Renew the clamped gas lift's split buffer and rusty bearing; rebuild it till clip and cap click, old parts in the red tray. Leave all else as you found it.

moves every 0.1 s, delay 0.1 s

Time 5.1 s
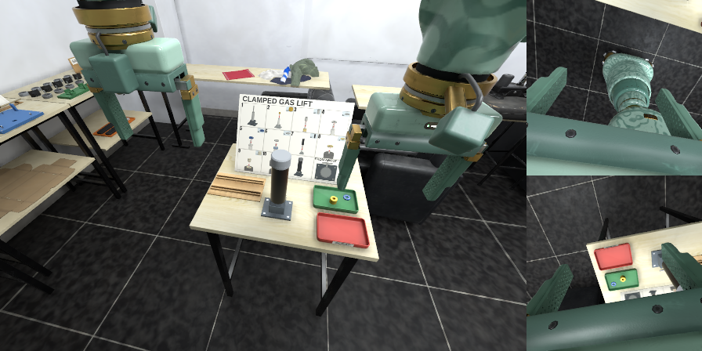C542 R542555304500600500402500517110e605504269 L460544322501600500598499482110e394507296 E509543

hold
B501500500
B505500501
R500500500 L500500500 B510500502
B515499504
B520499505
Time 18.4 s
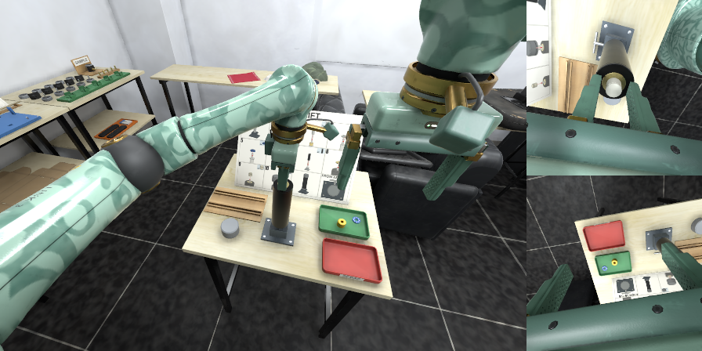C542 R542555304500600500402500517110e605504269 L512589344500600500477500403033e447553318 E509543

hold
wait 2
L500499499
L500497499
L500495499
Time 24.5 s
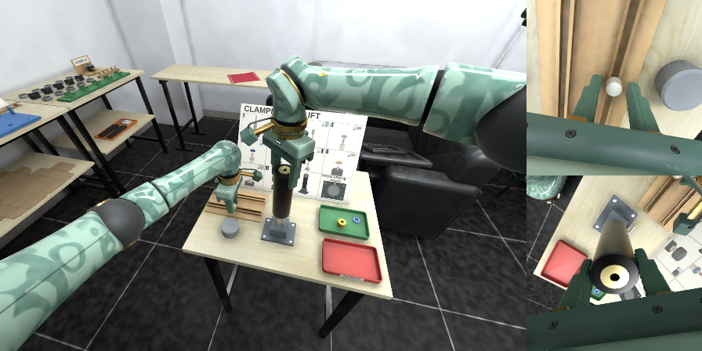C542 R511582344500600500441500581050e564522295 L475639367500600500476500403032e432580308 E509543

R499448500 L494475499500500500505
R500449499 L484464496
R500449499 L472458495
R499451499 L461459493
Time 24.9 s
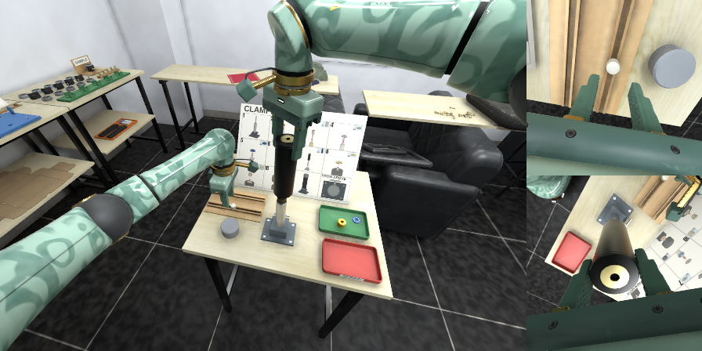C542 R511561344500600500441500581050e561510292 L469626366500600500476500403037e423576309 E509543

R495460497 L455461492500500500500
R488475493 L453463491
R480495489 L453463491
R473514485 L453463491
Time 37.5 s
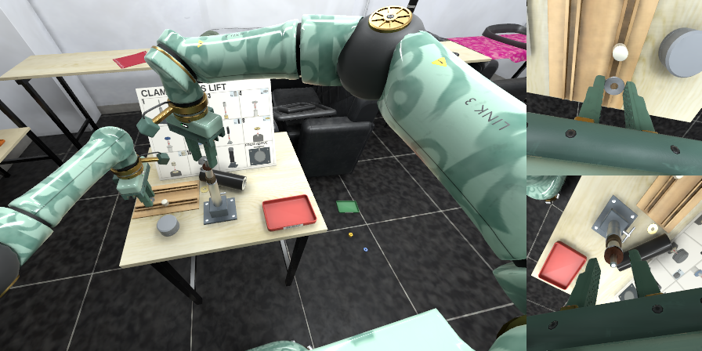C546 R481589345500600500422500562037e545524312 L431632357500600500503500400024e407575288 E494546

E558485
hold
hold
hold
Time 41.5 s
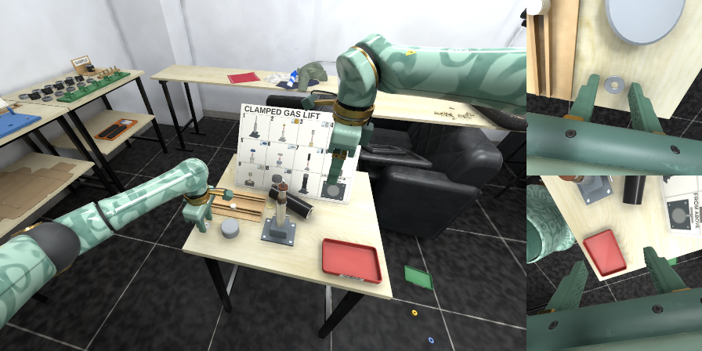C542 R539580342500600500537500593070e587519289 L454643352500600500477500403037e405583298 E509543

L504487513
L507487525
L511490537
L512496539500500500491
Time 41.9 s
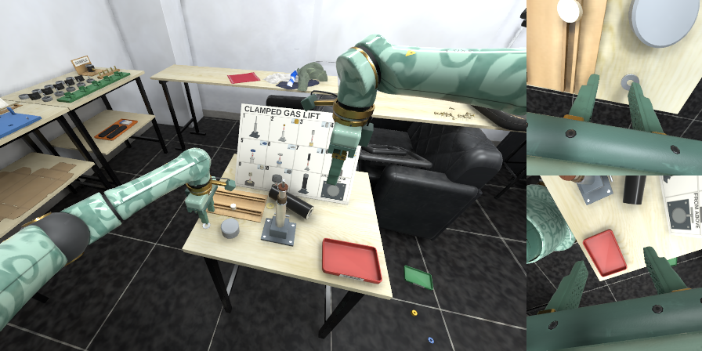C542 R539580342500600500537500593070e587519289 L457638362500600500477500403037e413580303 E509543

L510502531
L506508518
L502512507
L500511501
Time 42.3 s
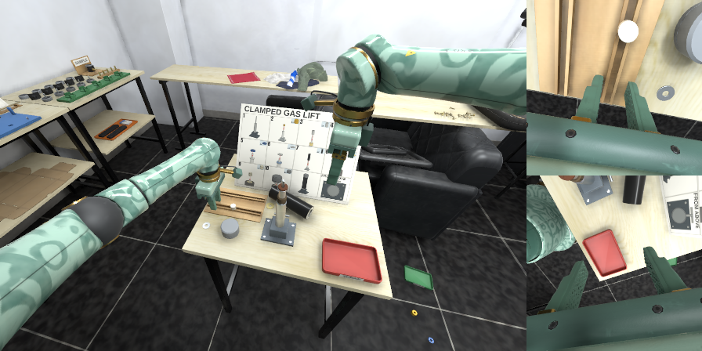C542 R539580342500600500537500593070e587519289 L460641371500600500477500403028e424579308 E509543

hold
hold
L500500499500500500500
hold
hold
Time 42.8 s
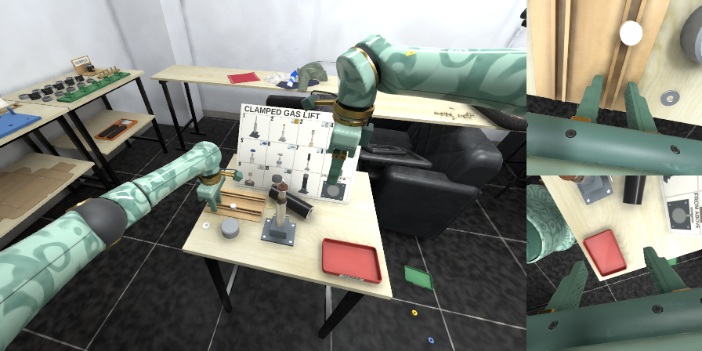C542 R539580342500600500537500593070e587519289 L460642371500600500477500403028e424579307 E509543

hold
L500499501
L500499502500500500481
hold
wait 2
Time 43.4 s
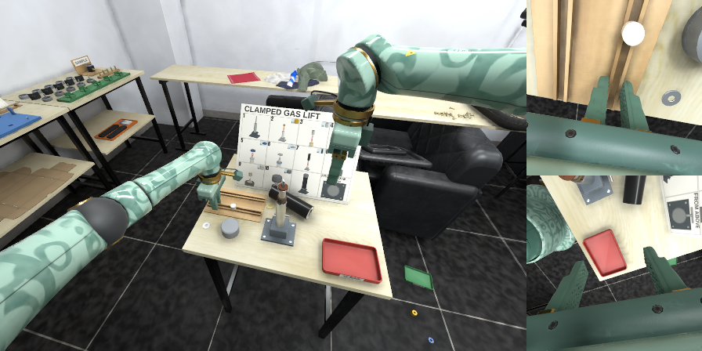C542 R539580342500600500537500593070e587519289 L460642371500600500476500403016e425579308 E509543

hold
L500499500500500500504
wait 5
L499499500
L498499501
L496499501
L494499501
L492499502
L500500500
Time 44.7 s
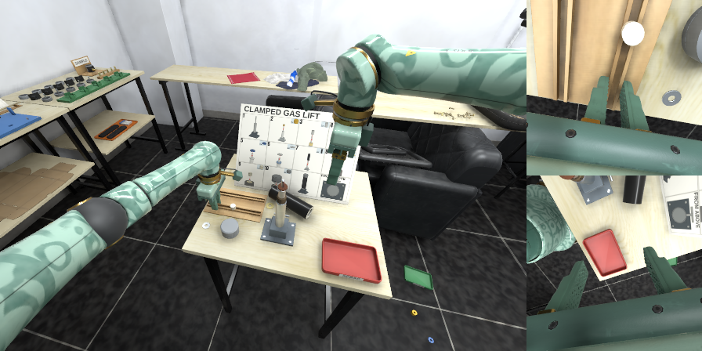C542 R539580342500600500537500593070e587519289 L459642371500600500476500403016e424579308 E509543

hold
hold
hold
hold
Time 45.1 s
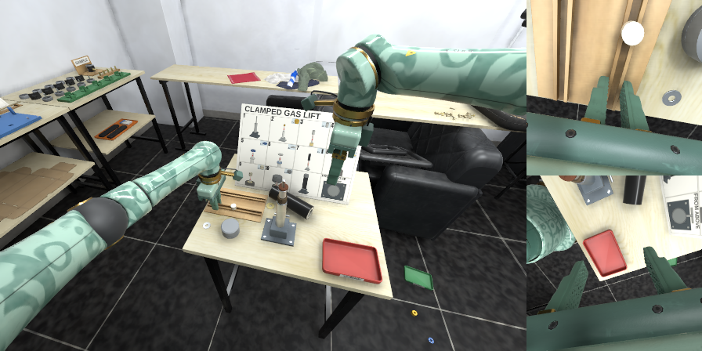C542 R539580342500600500537500593070e587519289 L460642371501600500476500403016e425579308 E509543

hold
L499499500500499501514
hold
hold
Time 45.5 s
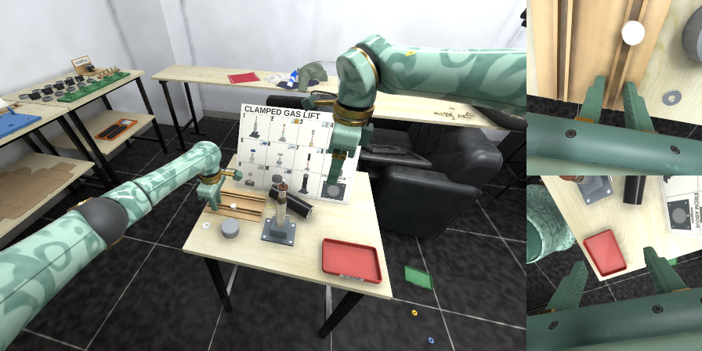C542 R539580342500600500537500593070e587519289 L460642371500600500476500403030e425579308 E509543

hold
L500494499
L500483500
L499469498
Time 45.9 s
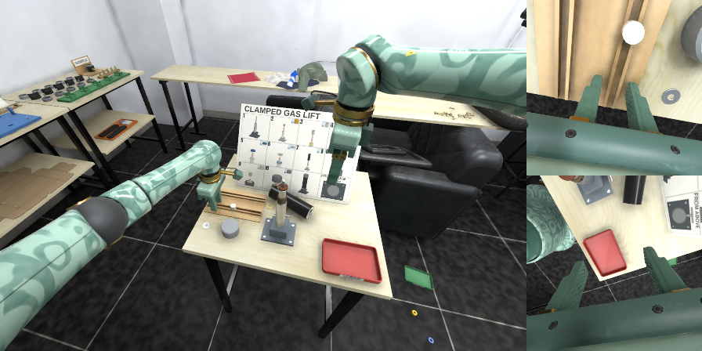C542 R539580342500600500537500593070e587519289 L460639371500600500477500403030e424578308 E509543

L498456493500499500500
L496450487
L494449481
L493451476
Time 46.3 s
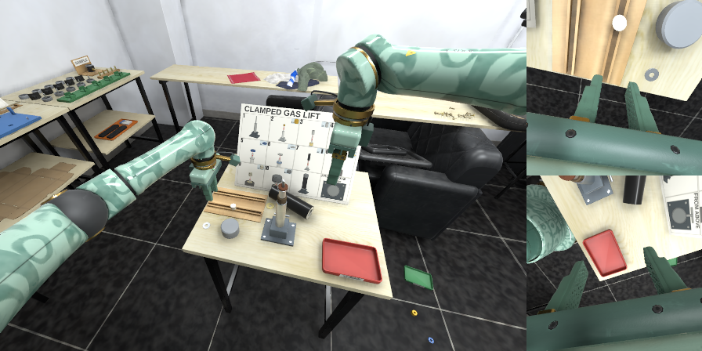C542 R539580342500600500537500593070e587519289 L458620366500600501477501403030e414573308 E509543

L493452475
L494458477
L495468482
L497480489499500500500
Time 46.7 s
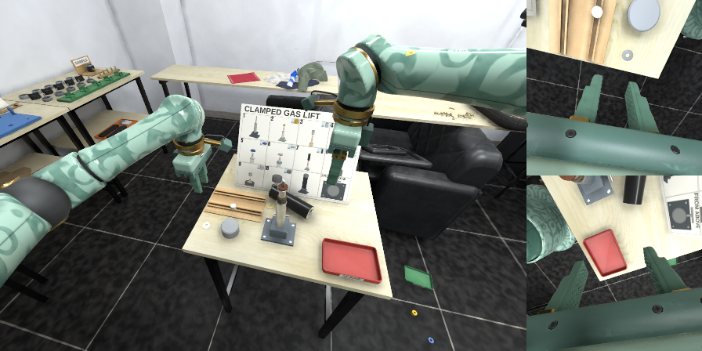C542 R539580342500600500537500593070e587519289 L456604357500600500477500403030e404564307 E509543

L498491495
hold
hold
hold
L501499499
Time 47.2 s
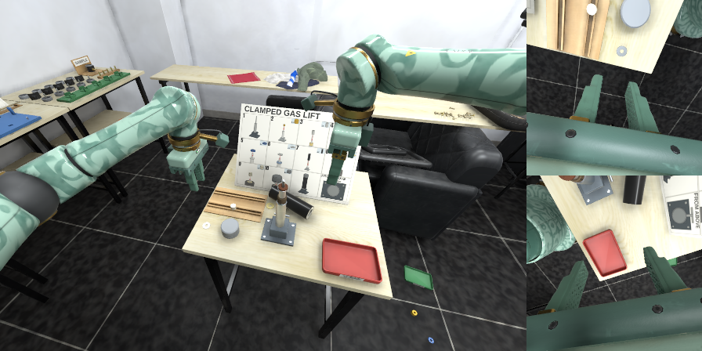C542 R539580342500600500537500593070e587519289 L455602356500600500477500403030e403563307 E509543

R500499499
Re501502500 L500499500e499500502
R500498499e501503501 Le498502504
Re501505501 L500499500e497504505
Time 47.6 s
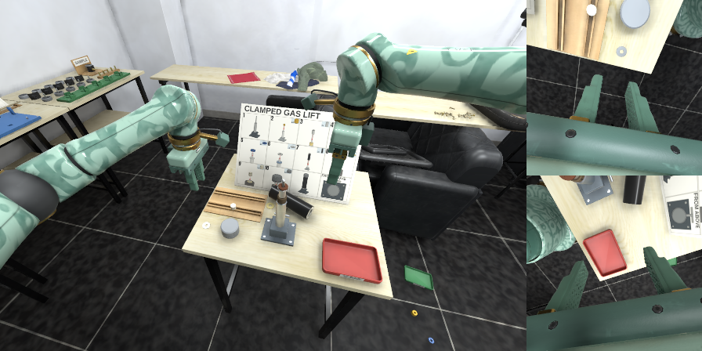C542 R539578342500600500537500593070e587518288 L455600355500600500477500403030e403561308 E509543

Re501505501 Le497504505
Re502506501 Le497504505
Re502506501 L500498499e497505506
R500499500e502508502 Le497506507
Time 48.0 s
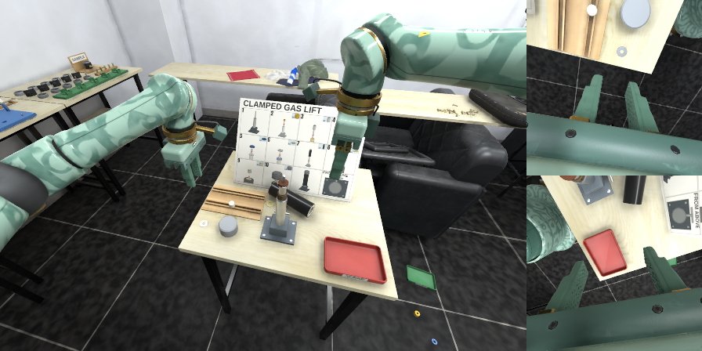C542 R539572339500600500537500593070e588515286 L455593353500600500477500403030e401557307 E509543

Re502509502 L500499500e497506507
Re502509502 Le497505507
R500498499e501508502 Le497505507
Re501508502 Le497505507
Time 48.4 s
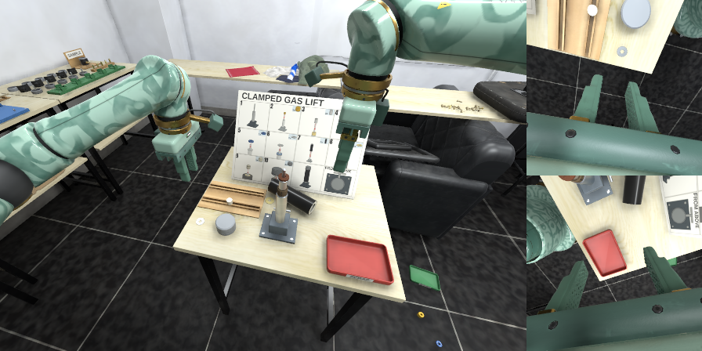C542 R538563336500600500537500593070e588510283 L454585349500600500477500403030e399551307 E509543

Re501509502 L500499500e497505507
Re501510502 L500499500500500500500e497505507
Re501510502 Le497505507
Re501510502 L500499500e498505507
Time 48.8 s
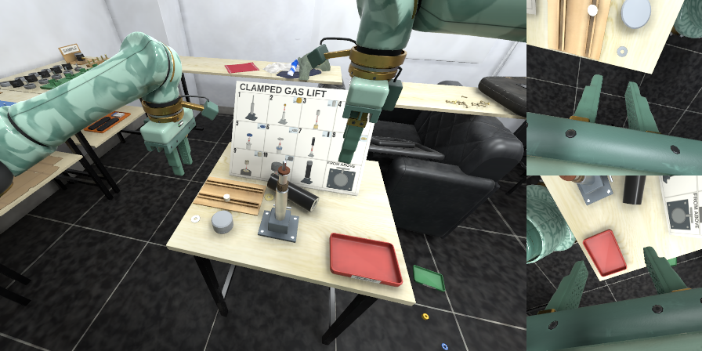C542 R537555331500600500537500593070e588505280 L453576345500600500477500403030e397545305 E509543

Re500509502 Le498505507
Re500510502 Le498506507
R500500500e500511503 Le498506507
Re500511503 Le499505507
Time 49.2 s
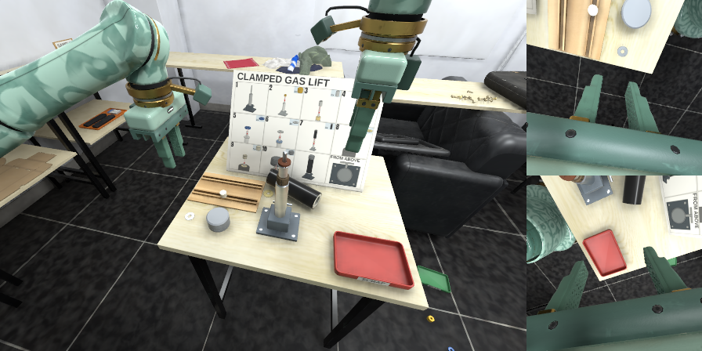C542 R536545327500600500537500593070e587500276 L452567340500600500477500403030e395538303 E509543

R500500499e499510502 L500500500e499505506
Re499508502 Le499504505
Re499507502 Le500503504
R500500500e499505501 Le500502503
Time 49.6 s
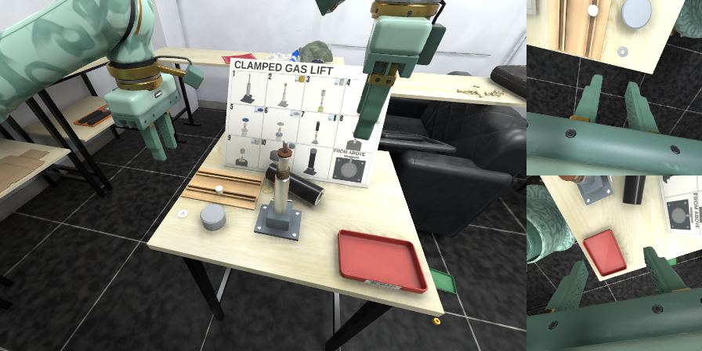C542 R536538323500600500537500593070e586496273 L452559336500600500478500403030e394532301 E509543

Re499504501
R500501500 L500501500
hold
hold
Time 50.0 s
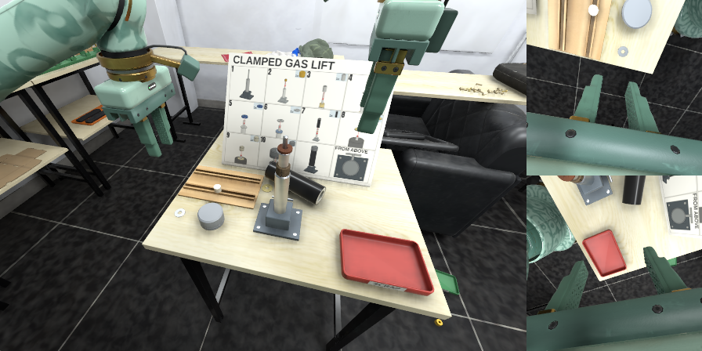C542 R535535321500600500537500593070e586495272 L451557335499600500477500403030e394530301 E509543

hold
hold
R496510505500502500500
R491521512500504500500
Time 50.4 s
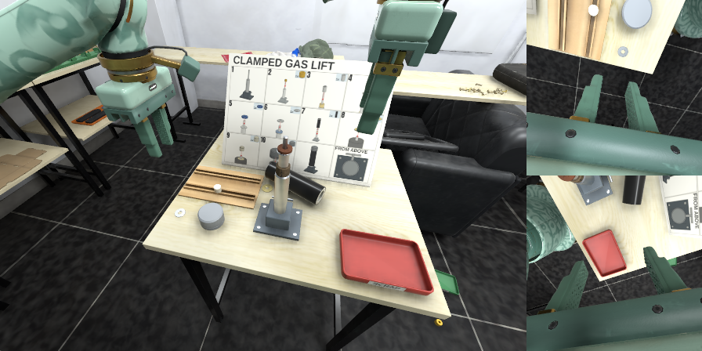C542 R535537322500600500538500592070e586496273 L451557335499600500477500403030e394530301 E509543

R486535520500506500500
R483543525500508500500
R482547527500509500500
R481547528501509500500 L500499499
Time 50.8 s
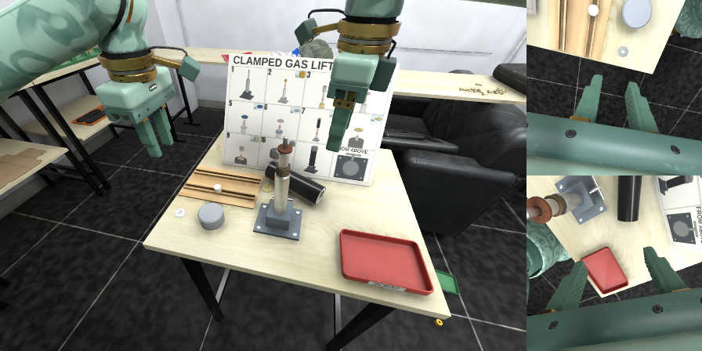C542 R529553332500600499548501588070e579505281 L451558335499600500477500403030e394530301 E509543

R481548528501509500500
R481548528501509500500
R481547528501509500500
R482545527501508500500
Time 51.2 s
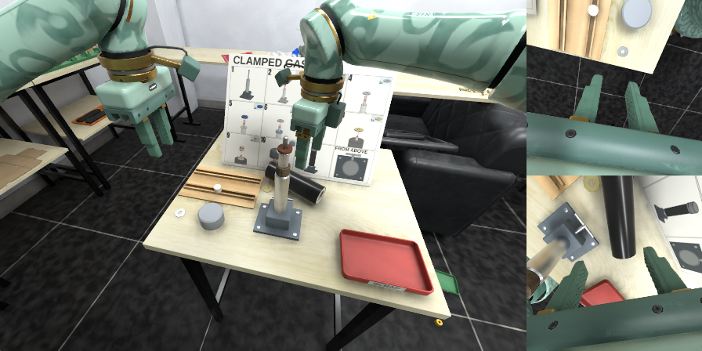C542 R521573344500600499559501581070e567518289 L451557335499600500477500403030e394530301 E509543

R485537521501507500500
R489526515502505500500
R495513508
R499504503501501500500
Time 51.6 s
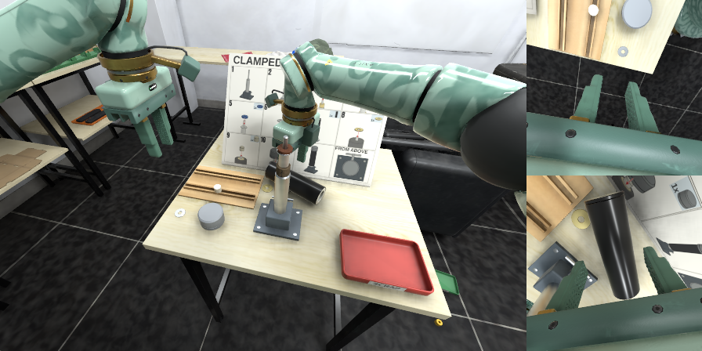C542 R516585351500600500564500577070e558527292 L451557335499600500477500403030e394530301 E509543

hold
hold
R499507499
R500514499
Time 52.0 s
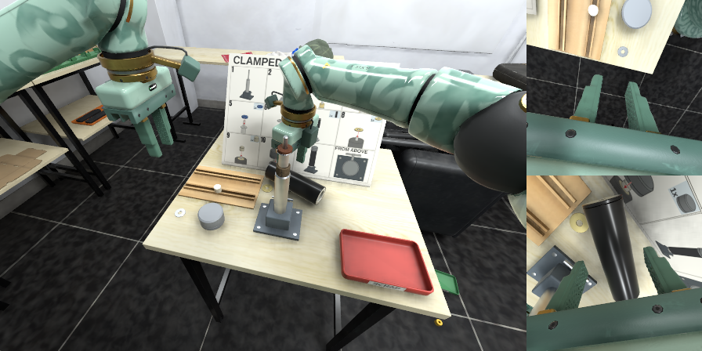C542 R516586351500600500565500576070e558528292 L451557335500600500477500403030e394530301 E509543

R500518499
R501518500
R500518500
R500518499
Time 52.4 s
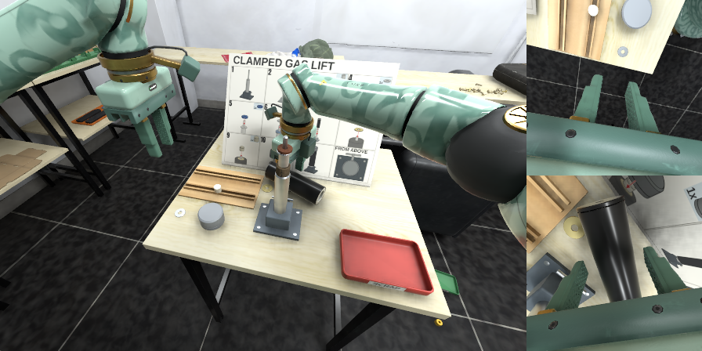C542 R516594351500600500565500576070e558532293 L451557335499600500477499403030e394530301 E509543

R500517499
R500515499
R500508500
hold
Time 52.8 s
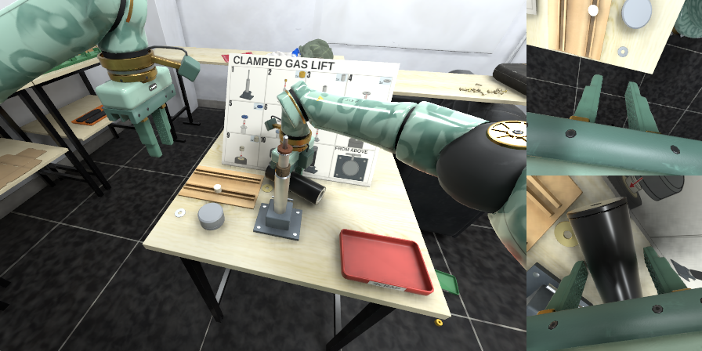C542 R516600351500600500565500576070e558536293 L451557335499600500477499403030e394530301 E509543

hold
hold
R500499499500501500460
R500500499500501500460
R500500499500500500460
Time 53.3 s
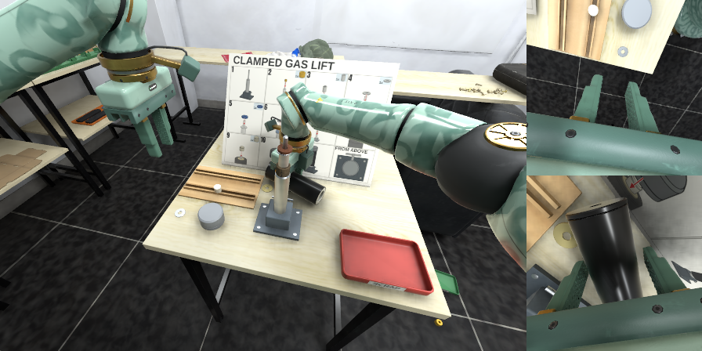C542 R516600351500600500565500576049e558535293 L451558335499600500477499403030e394530301 E509543

R500499500500500500490
R500494500500500500490
R500485500500500500490
R500476499
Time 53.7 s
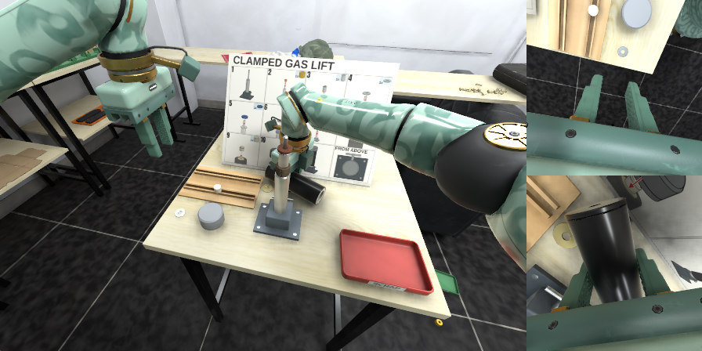C542 R516599351500600500565500576050e558534293 L451558335499600499477499403030e394530300 E509543

R500471498
R501468498500500500500
R502468498
R505472497501500502500
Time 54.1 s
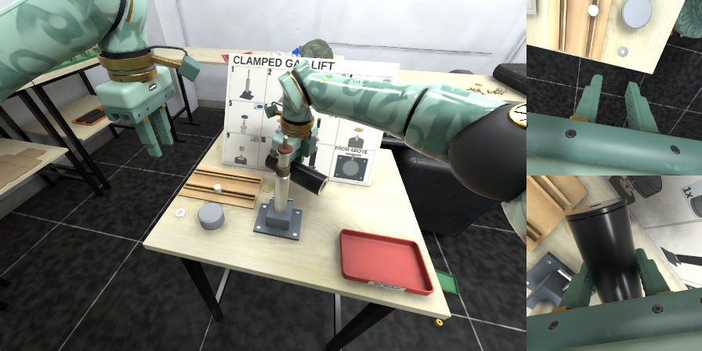C542 R517588351500600500565500576049e559527292 L451558335500600500477499403030e394530300 E509543

R507478495503499506500
R508485494505497510500
R507490494507496514500
R507493494508496516500
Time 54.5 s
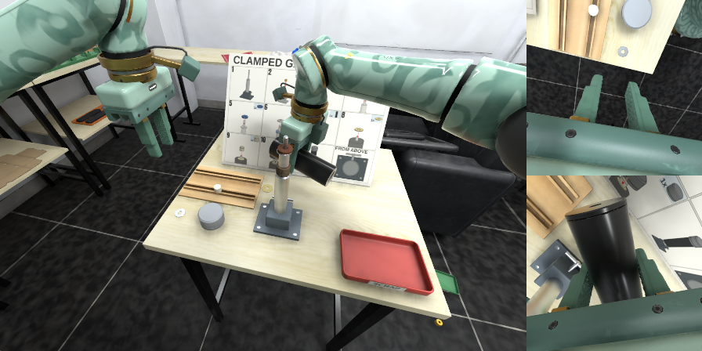C542 R519580349489599506563502578049e573525290 L451558335500600500477499403030e394530301 E509543

R509493493508497517500
R510493492508497517500
R511494491509496517500
R511494491509496517500
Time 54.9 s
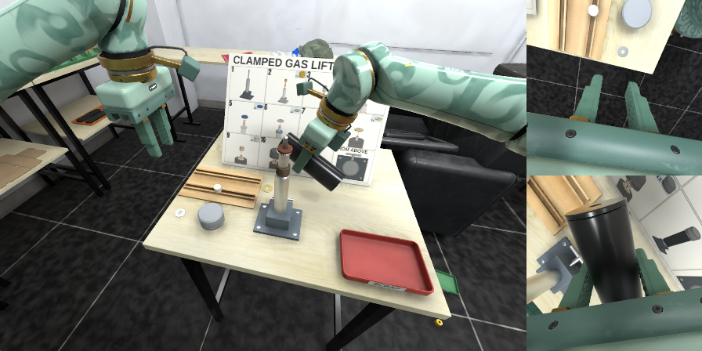C542 R523578347466592518558506581049e593532283 L451558335500600500477499403030e394530301 E509543

R512494491508496517500
R512494491508496517500
R512494491508496517500
R511493490509496516500
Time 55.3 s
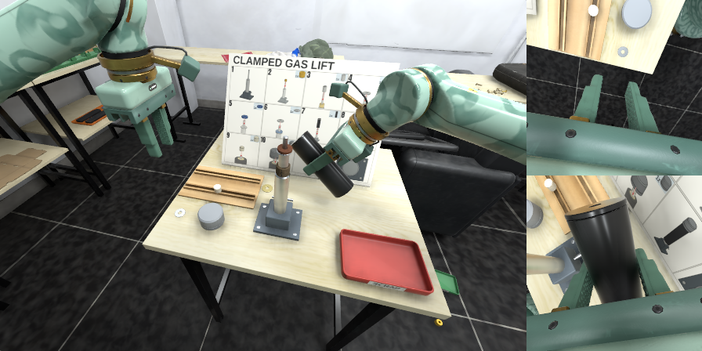C542 R527576343443578526551508585049e607542274 L451558335500600500477499403030e394530301 E509543

R512493490509496516500
R512493490509496517500
R512493491508496517500
R512492491508496517500
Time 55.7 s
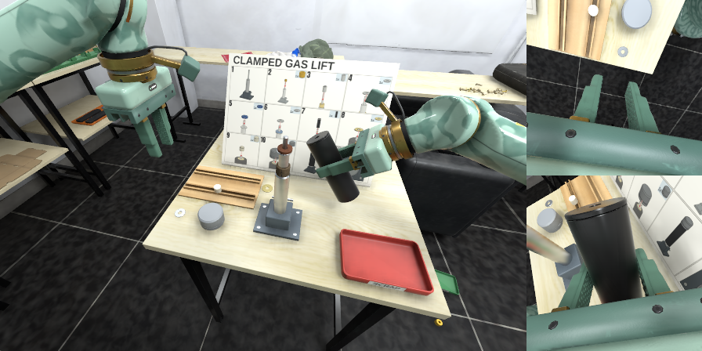C542 R532573340425558532544508589049e616553263 L451557335500600500477499403030e394530301 E509543

R512492490509496517500
R513492490509496517500
R513492490509496516500
R513492490509496516500
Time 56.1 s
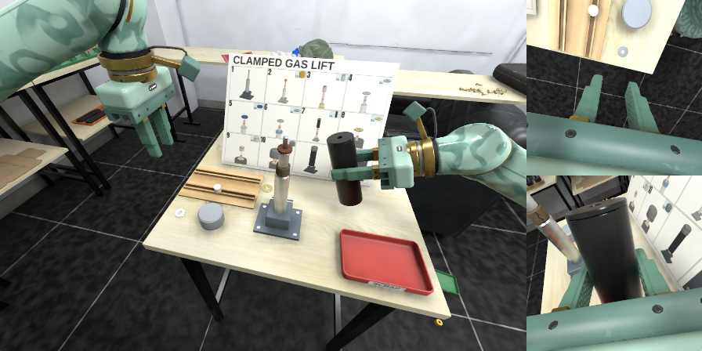C542 R537570336412534533537506593049e620563253 L451557335500600500477499403030e394530301 E509543

R511493491509496517500
R509495492508496517500
R508497492508496516500
R507503493506497512500
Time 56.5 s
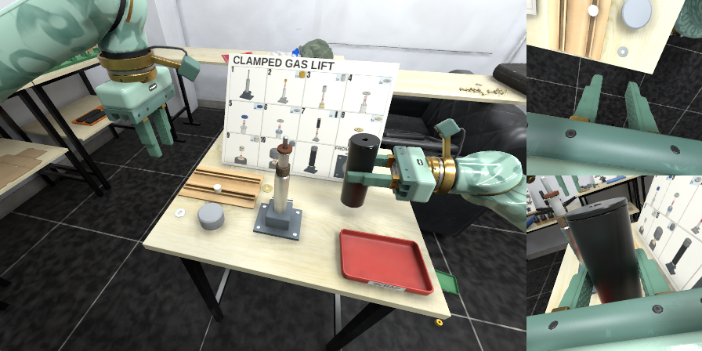C542 R542568333405509531531502595049e619573247 L451557335500600500477499403030e394530301 E509543

R507513494
R505519495501500501500
R503519497
R500513498
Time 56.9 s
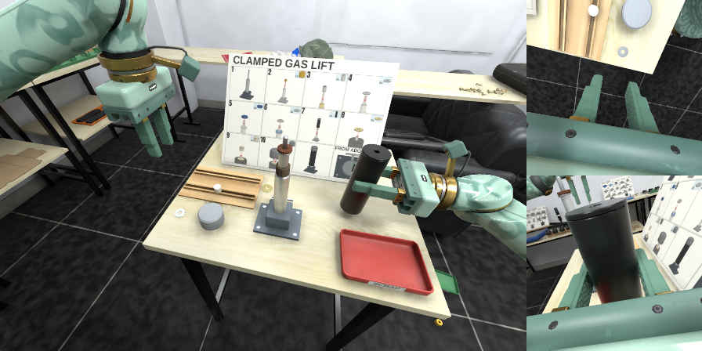C542 R545574331405500530530500595049e617578244 L451557335499600500477499403030e394530301 E509543

R499506499
hold
hold
hold
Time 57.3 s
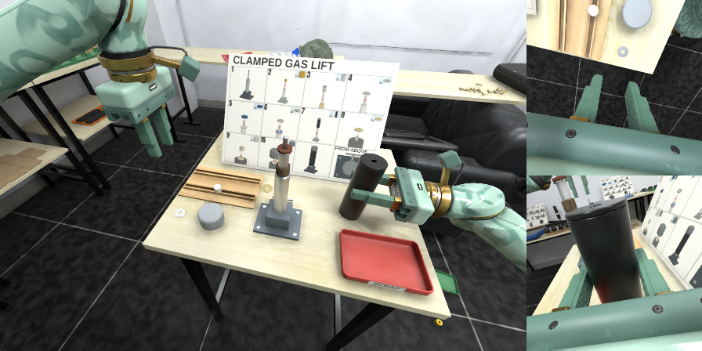C542 R545577331404500530530500596049e617579244 L451558335499600500477499403030e394530301 E509543

hold
R500500499
R500502499
R500502499
R500502499
R499501499
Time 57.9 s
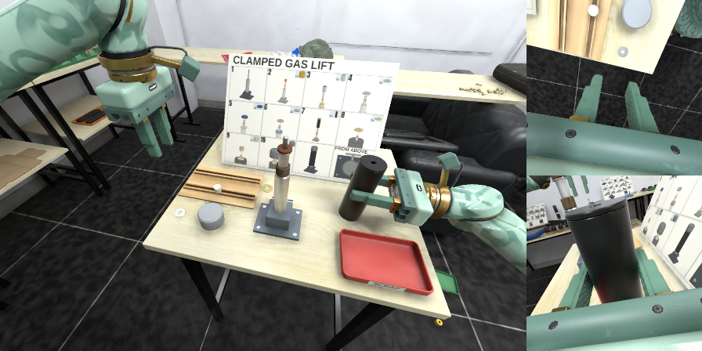C542 R545578330404500530530500596049e617579244 L451558335499600500477499403030e394530301 E509543

R500499499
hold
hold
hold
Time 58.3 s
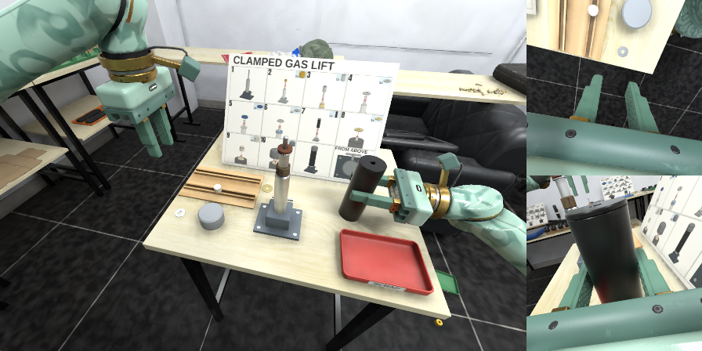C542 R545578330404500530530500596049e617579244 L451558335499600500477499403030e394530301 E509543

hold
hold
R500499499500500500525
hold
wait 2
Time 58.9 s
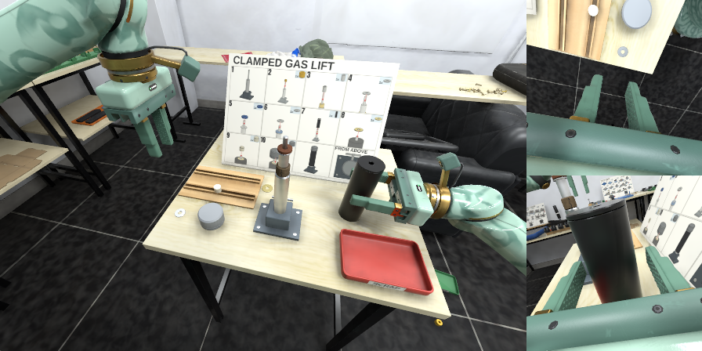C542 R545578330404500530530500596074e617579244 L451558335499600500477499403030e394530301 E509543

hold
R508499497
R519499494
R528500491
R533500490
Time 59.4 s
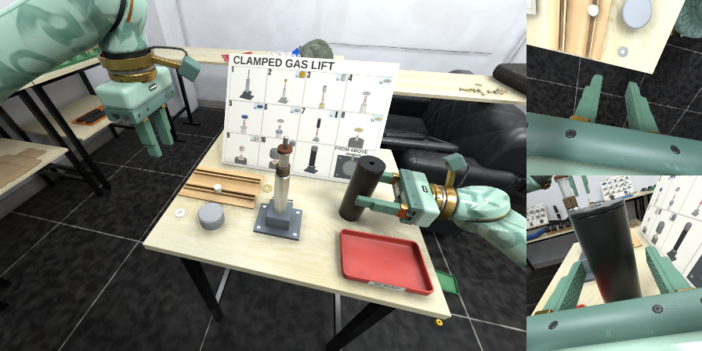C542 R550578329405500530530500595074e619578241 L451558335500600500477499403030e394530301 E509543

R534499488 L506496495501500500500
R534499486498499501500 L514491490503500499500e503488500
R527500486492499502500 L525484483505500499500e505477499
R519501488486498503470 L534478477506500498500e512471501
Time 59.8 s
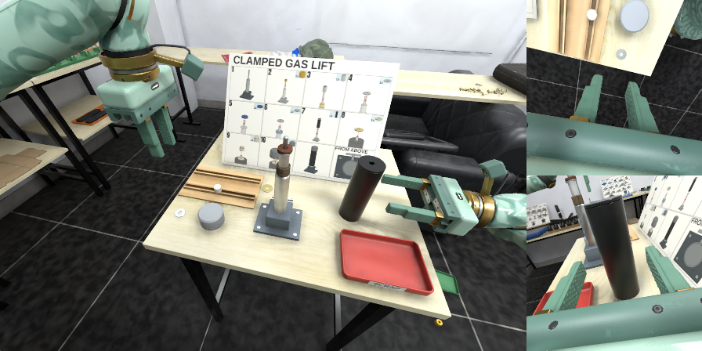C542 R564578324404500529529503596074e623574235 L455555332500600502478502403030e395525301 E509543

R513501488482498503500 L539475473507500498500e516473503
R513501487481497503500 L541475472508500497500e522475505
R513500486481497503500 L542477473508500497500e526476506
R514501486481497503500 L544479474507500497500e530477506
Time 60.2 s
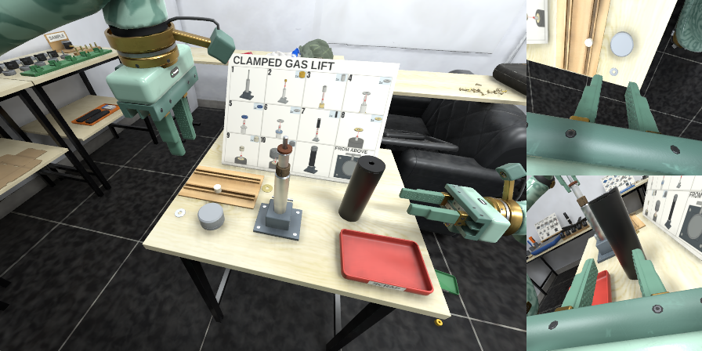C542 R570579319403503526526528593044e626570232 L471546321503599513478513403030e404515302 E509543

R514501486480498503500 L547484476505500498500e536478507
R514501486480498503500 L550489478503500499500e544481508
R514500485481498504500 L552495482502500499500
R514501486481497504500 L553501485
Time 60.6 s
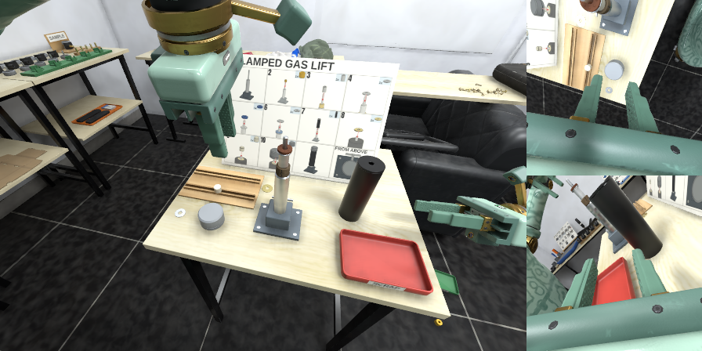C542 R576579313403505522521554581044e628566229 L491540312504598520479520404030e421506305 E509543

R514501486481497503500 L554503486
R514501486481497503500 L554504486
R514500485481498503500 L553507487
R513500485481498503500 L552510488e551507499
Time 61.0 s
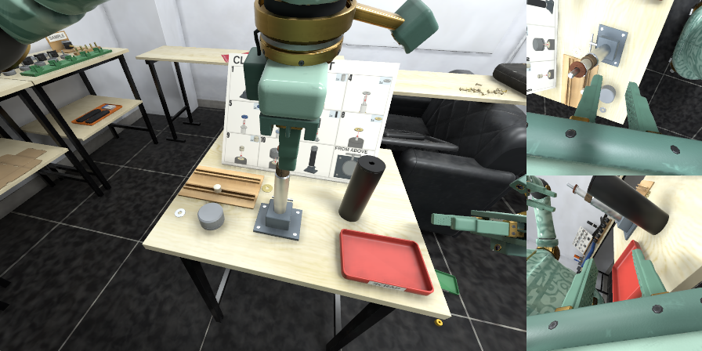C542 R582580307402505517514576564044e630563226 L513542306504598520479521405030e443503305 E509543

R513500485481497503500 L546518490
R514500486481497504500 L538529493
R514500486480497504500 L525538496
R513500486480498503500 L512544499
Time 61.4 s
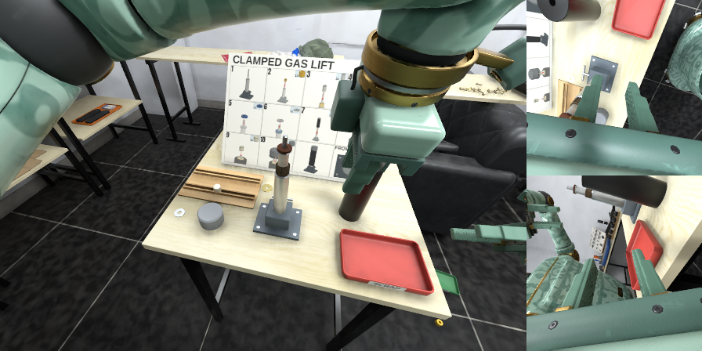C542 R587580301401503512508591540044e631560224 L530551302504598521479521405030e459510305 E509543

R512500487481498503500 L504545501
R511502488481497503500 L501546502
R509502490482497503500 L501545502499500499500e500537509
R506503492483498503500 L500545502e499538508
